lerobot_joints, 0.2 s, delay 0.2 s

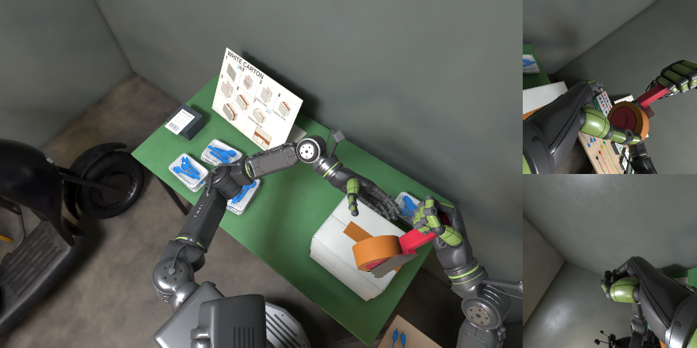R joints 72 42 -26 100 122 -41 79, 452 -106 684, -34 86 37, 93 37 -1, 0, tips 36 66 101, 21 42 64, 5 41 64, -10 36 61, -23 34 59. L joints 77 26 -49 85 124 -63 63, 463 -45 501, -64 -76 0, -72 60 35, 96, tips 45 9 120, 23 -128 110, 4 -127 115, -13 -125 111, -29 -119 90. Torso joints 450. Base. Camera 110 -99 1311, 29 36 -89, 68 -73 -7
{"right_j1.pos": 72.1, "right_j2.pos": 42.0, "right_j3.pos": -26.2, "right_j4.pos": 100.3, "right_j5.pos": 121.9, "right_j6.pos": -41.1, "right_j7.pos": 79.3, "right_grip.pos": 0, "right_thumb_x.pos": 36.0, "right_thumb_y.pos": 65.5, "right_thumb_z.pos": 101.2, "right_index_x.pos": 20.7, "right_index_y.pos": 42.3, "right_index_z.pos": 64.3, "right_middle_x.pos": 5.4, "right_middle_y.pos": 40.5, "right_middle_z.pos": 64.4, "right_ring_x.pos": -9.7, "right_ring_y.pos": 36.5, "right_ring_z.pos": 61.2, "right_little_x.pos": -22.8, "right_little_y.pos": 34.4, "right_little_z.pos": 59.2, "left_j1.pos": 76.6, "left_j2.pos": 26.3, "left_j3.pos": -49.0, "left_j4.pos": 84.8, "left_j5.pos": 124.4, "left_j6.pos": -62.7, "left_j7.pos": 63.1, "left_grip.pos": 100, "left_thumb_x.pos": 44.8, "left_thumb_y.pos": 8.8, "left_thumb_z.pos": 119.9, "left_index_x.pos": 22.7, "left_index_y.pos": -128.0, "left_index_z.pos": 110.2, "left_middle_x.pos": 3.7, "left_middle_y.pos": -127.0, "left_middle_z.pos": 115.0, "left_ring_x.pos": -12.9, "left_ring_y.pos": -124.9, "left_ring_z.pos": 110.7, "left_little_x.pos": -29.0, "left_little_y.pos": -118.7, "left_little_z.pos": 90.5, "t1.pos": 449.9, "forward.pos": 0.0, "left.pos": 0.0, "turn_left.pos": 0.0}

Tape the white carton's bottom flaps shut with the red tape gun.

{"right_j1.pos": 72.4, "right_j2.pos": 42.1, "right_j3.pos": -26.4, "right_j4.pos": 100.3, "right_j5.pos": 121.8, "right_j6.pos": -41.1, "right_j7.pos": 79.8, "right_grip.pos": 0, "right_thumb_x.pos": 34.2, "right_thumb_y.pos": 68.9, "right_thumb_z.pos": 99.5, "right_index_x.pos": 21.6, "right_index_y.pos": 47.1, "right_index_z.pos": 56.6, "right_middle_x.pos": 5.9, "right_middle_y.pos": 41.6, "right_middle_z.pos": 59.4, "right_ring_x.pos": -10.0, "right_ring_y.pos": 41.5, "right_ring_z.pos": 49.2, "right_little_x.pos": -23.3, "right_little_y.pos": 39.9, "right_little_z.pos": 44.6, "left_j1.pos": 76.6, "left_j2.pos": 26.3, "left_j3.pos": -49.0, "left_j4.pos": 84.8, "left_j5.pos": 124.4, "left_j6.pos": -62.7, "left_j7.pos": 63.1, "left_grip.pos": 31, "left_thumb_x.pos": 57.7, "left_thumb_y.pos": -103.2, "left_thumb_z.pos": 73.7, "left_index_x.pos": 26.7, "left_index_y.pos": -143.6, "left_index_z.pos": 97.1, "left_middle_x.pos": 4.5, "left_middle_y.pos": -152.4, "left_middle_z.pos": 103.3, "left_ring_x.pos": -17.5, "left_ring_y.pos": -142.4, "left_ring_z.pos": 99.6, "left_little_x.pos": -39.6, "left_little_y.pos": -122.3, "left_little_z.pos": 86.0, "t1.pos": 450.0, "forward.pos": 0.0, "left.pos": 0.0, "turn_left.pos": 0.0}
